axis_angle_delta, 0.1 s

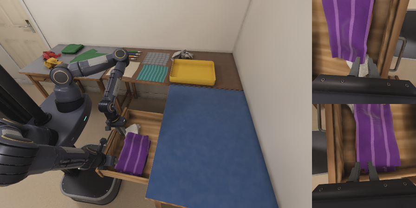R 388 -121 792, 20 34 -92, 98 -4 20, 20. L 380 68 799, 20 -6 -98, -98 3 -20, 20. Base. Camera 701 -415 1589, -13 68 -72, 99 14 -5

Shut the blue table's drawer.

right position: -0.2 -0.1 2.8; rotation: -0.04 1.00 -0.03 0.6; gripper: 2.4
left position: 0.1 0.5 3.1; rotation: 0.01 1.00 0.00 1.1; gripper: 2.7
base: 0.0 0.0 0.0
